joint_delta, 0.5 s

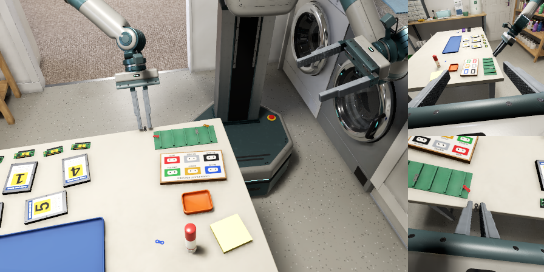R joints 20 92 -53 135 -151 43 66, 475 -445 15, 61 6 -79, 10 -100 0, 17. L joints 39 22 -19 111 -90 78 -29, 579 7 232, 7 -95 -31, -100 -9 4, 128. Torso joints 659. Camera 1232 -356 736, -69 9 -72, 12 99 1

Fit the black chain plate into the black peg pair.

R500500501499503500497491
